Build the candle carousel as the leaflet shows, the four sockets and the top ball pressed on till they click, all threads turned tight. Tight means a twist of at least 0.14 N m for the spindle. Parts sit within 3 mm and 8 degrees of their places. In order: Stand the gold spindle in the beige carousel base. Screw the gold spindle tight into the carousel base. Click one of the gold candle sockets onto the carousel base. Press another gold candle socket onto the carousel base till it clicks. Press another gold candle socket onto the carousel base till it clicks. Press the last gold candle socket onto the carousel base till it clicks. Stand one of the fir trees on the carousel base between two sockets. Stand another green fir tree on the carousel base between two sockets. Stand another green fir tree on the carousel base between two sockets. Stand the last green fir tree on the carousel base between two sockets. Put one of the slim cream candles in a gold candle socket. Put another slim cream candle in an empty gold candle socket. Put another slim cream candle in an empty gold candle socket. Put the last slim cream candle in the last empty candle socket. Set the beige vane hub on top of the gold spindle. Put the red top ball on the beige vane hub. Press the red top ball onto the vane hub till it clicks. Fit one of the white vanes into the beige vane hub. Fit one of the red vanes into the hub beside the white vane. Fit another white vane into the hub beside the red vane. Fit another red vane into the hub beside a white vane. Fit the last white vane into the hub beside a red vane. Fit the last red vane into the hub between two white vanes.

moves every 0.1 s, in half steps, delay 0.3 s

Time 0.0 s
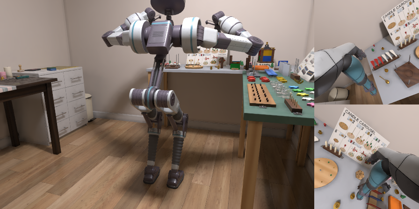C515 R639502785500600501535499594119t521486652i530630654m506630655e678508675 L501485827500600501465501406119t522514652i530370654m506370654e395487774

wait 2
R496500500501500503500
R490502505502500505500
R482502508503500510500e500498500
R475502510504500512500e500494500
R468502511504500517500e501494498
R459504512507500522500e501498496
R452502514506502528500e501498496
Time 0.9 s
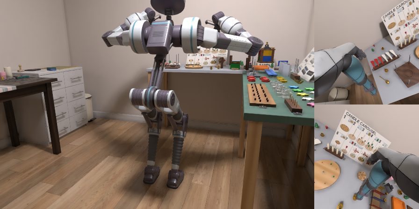C515 R636502786495600502535500594119t521486652i530630654m506630655e678508675 L502485827500600501465501406119t522514652i530370654m506370654e395487774

R446502513505502532500e501498496
R439498515505504536500e501496496
R432496515506504541500e502496494
R427492513504506546500e502496494
R423486511502506552500e502496494
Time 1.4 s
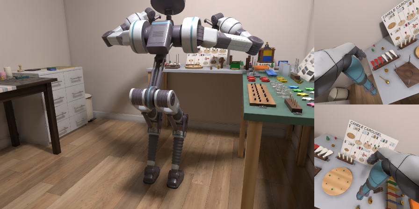C515 R623503790474596506535503594119t521486652i530630654m506630655e678507674 L502485827500600501465501406119t522514652i530370654m506370654e395487774

R419480510499508558500e503496493
R417474509495510562500e502496494
R418468507491512567500e502498494
R423462505487514572500e504496491
R430454505483516577500e504496489
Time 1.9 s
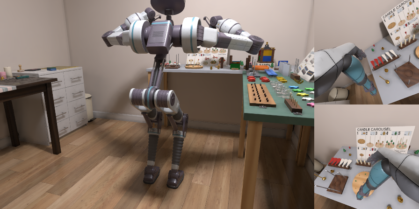C515 R602498793436576510536518591119t521486652i530630654m506630655e679506674 L501485827500600501465501406119t522514652i530370654m506370654e395487774

R438446506479518582500e504494489
R447442510474518584500e504496489
R459440512469520587500e504496489
R474438518463520591500e504494489
R490440522458520593500e504496489
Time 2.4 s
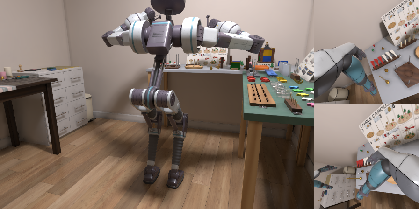C515 R582485795404524514525552582119t521486652i530630654m506630655e680504672 L501485827500600501465501406119t522514652i530370654m506370654e395487774

R506444528453522595500e504496489
R523452535450522598500e501496492
R536460540446522601500e504494489
R548468542446522601500e504490491
R551478541448520598500e501486496
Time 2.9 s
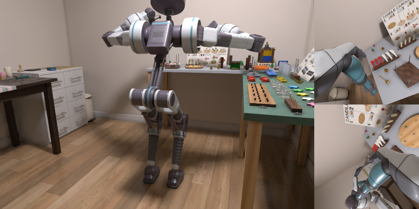C515 R579467801417457535481581556119t521486652i530630654m506630654e680502670 L501485827500600501465501406119t522514652i530370654m506370654e395487774

R548478536454520592500e504480495
R541484526460518583500e502474501
R536494522463520576500e504470500
R538502519463520569500e501466503
R540524518457524567500e502466501
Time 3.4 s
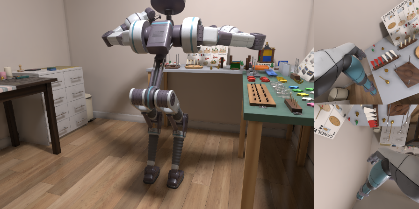C515 R593458813479434572425558531119t521486652i530630654m506630654e681499669 L502485827500600501465501406119t522514652i530370654m506370654e395487774

R540540513456526565500
R538556506455528562500
R537570499452528559500e499464502
R538576491452530559500e501458498
R536572484452534563500e499462504
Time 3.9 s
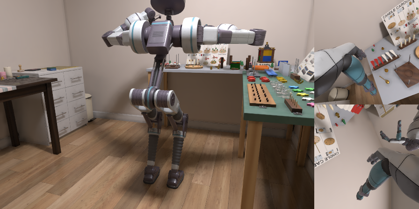C515 R605465818528465589408517535119t521486652i530630654m506630654e681492670 L501485827500600501465501406119t522514652i530370654m506370654e395487774

R533564481452538569500e495464513
R525548480457540573500e496466516
R517532479465540574500e493468519
R510520478471540570500e494468517
R507512477475540565500e494470515
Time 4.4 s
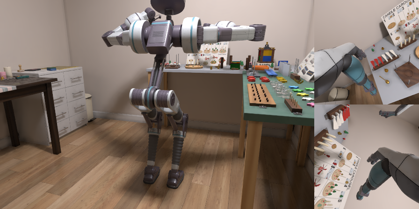C515 R616485814556526579421486560119t521486652i530630654m506630654e681484670 L502485827500600501465501406119t522514652i530370654m506370654e395487774

R502512473477540560500e494474517 Le498502499
R498508471479540556500e492472516
R494504470481540550500e494472515
R492502469482540547500e491474514
R491502467482538542500e493480512
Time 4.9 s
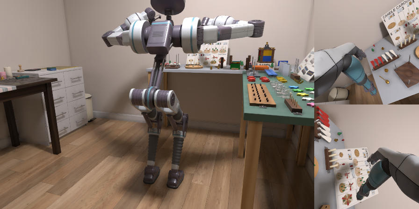C515 R618492807548573548463467587119t521486652i530630654m506630654e680477674 L501485827500600501465501406119t522514652i530370654m506370654e395487774

R491496469483536539500e494478510
R491498469483536532500e493478512
R490496470485534528500e493478512
R490498470486532525500e494482510
R491492473487528523500e493478508
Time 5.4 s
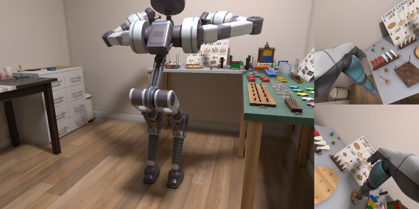C515 R615494797526594523506475597119t521486652i530630654m506630654e678471677 L502485827500600501465501406119t522514652i530370654m506370654e395487774

R491496473488526519500e496484505
R492494476490524515500e495488509
R493492480491522514500e495486509
R495496481491518512500e497488503
R498496484495516509500
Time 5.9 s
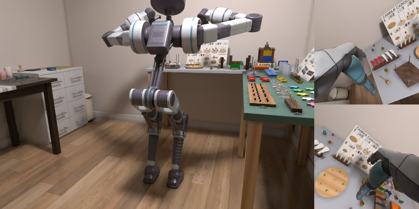C515 R612493789509599508535490593119t521486652i530630654m506630654e676466679 L501486827500600501465501406119t522514652i530370654m506370654e395487774

R498496489495512507500
R497494492496508505500
R498498495497506503500
R500500496
hold
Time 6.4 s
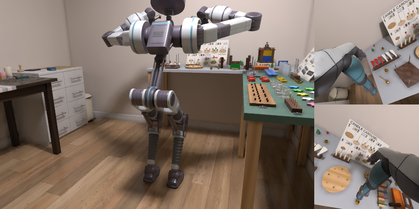C515 R610492785501600501549498587119t521486652i530630654m506630654e676464680 L501485827500600501465501406119t522514652i530370654m506370654e395487774

hold
hold
B504500500
B515500500
B531500500
B541500500
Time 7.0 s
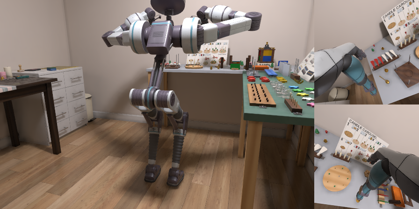C515 R610492784500600500551500586119t521486652i530630654m506630654e675464680 L501485827500600501465501406119t522514652i530370654m506370654e395487774

R506510513497500501500 B540500500
B527500500
R497494492
hold
hold
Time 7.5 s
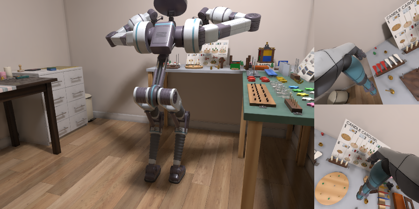C515 R616493801500600499551501586119t521486652i530630654m506630654e680464693 L508487843500600500465500406119t522514652i530370654m506370654e400487788

hold
hold
hold
hold
hold
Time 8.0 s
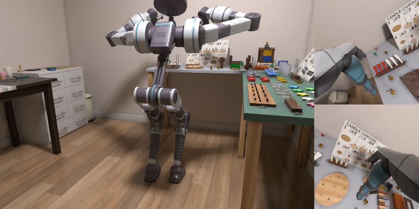C515 R615492799500600500551500586119t521486652i530630654m506630654e681464696 L507485842500600501465501406119t522514652i530370654m506370654e401487790

hold
hold
hold
Ri499500500m500494500
Ri496500500m500465495
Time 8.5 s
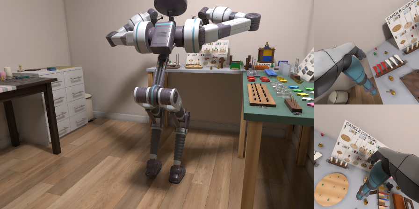C515 R616492800500600500551500586119t521486652i530630654m506630654e681464696 L507485842500600501465501406119t522514652i530370654m506370654e401487790

Ri494500499m501436471
Ri493500499m502438449
Rm503464448
Rm502488468
hold
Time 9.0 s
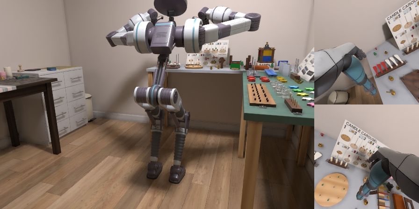C515 R616492800500600500551500586096t521486652i525629653m506577637e681464696 L507485842500600501465501406119t522514652i530370654m506370654e401487790

Rm500499496
hold
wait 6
R485502501501500503500t500501500i500495502
R465506502503502503500t500504501i500489502
R445512503504504506500t500507502i500486502
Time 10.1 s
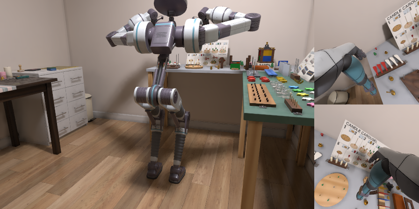C515 R616492800500600500551500586085t522486652i522630652m508555593e681464696 L507485843500600501465501406119t522514652i530370654m506370654e401487790

R430514503506504507500t500509501i500487500
R415518504505504508500t500511501i500490500e478492547
R404520506506504511500t500511500i500490500e472492556
R397522506508504512500t500510499i500490500e468498563
R395522505508506512500t500509500i500489500e466502566
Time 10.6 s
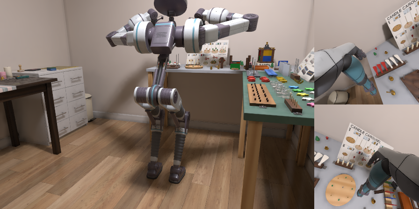C515 R604494800496600504553499585068t522495654i522613655m508555593e679464701 L507485843500600501465501406119t522514652i530370654m506370654e401487790

R395524505508506512500t500509500i500489500e461500569
R395522505508506512500t499510500i500489500e456496569
R395524505508504512500t500510500i501489500
R393522504506504511500t500510500i501495500
R395524505506504511500t500510500i500496500e442504574
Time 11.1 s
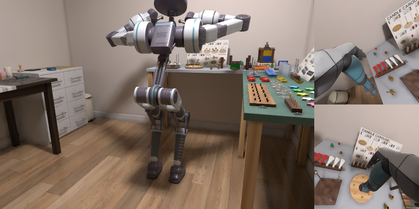C515 R577500802486598511557499582044t522511654i522596655m508555593e671463717 L507485843500600501465501406119t522514652i530370654m506370654e401487790

R395522505508506512500t500510500i500498500e438504573
R395522505508506512500t500502499i500494499e434506571
R396524503508506512500t501511498i502486497m500500497e430512572
R397526506508504512500t500501500i500501500m500500501e430514565
R400528509508504512500t500503500i500501500m500500501e424514563
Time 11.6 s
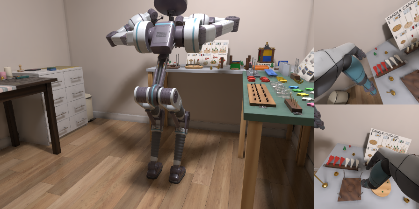C515 R549506804477596519561499579024t521526654i522587655m508554593e657463736 L507485843500600501465501406119t522514652i530370654m506370654e401487790

R410538513507504509500t500498501i499507502e426524559
R420548519505504508500i499503501e431532553
R432562527e442538544
R443572536503500503500e447542538
R453582540t500501500e456550532
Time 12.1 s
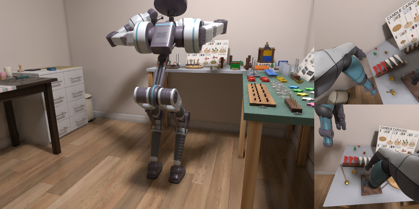C515 R524513807470592526564499577020t522529653i523585655m509554593e638467753 L507485843500600501465501406119t522514652i530370654m506370654e401487790

R461586541e460554527
R468578539501500503500e469546520
R474568535e473538515
R479552526
R484538520
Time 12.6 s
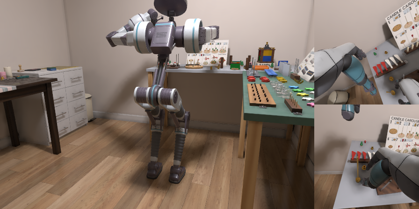C515 R511533816468591527564500577020t522529653i522586655m509555593e624478763 L507485843500600501465501406119t522514652i530370654m506370654e401487790

R493520512
R499508504
hold
hold
R498506499
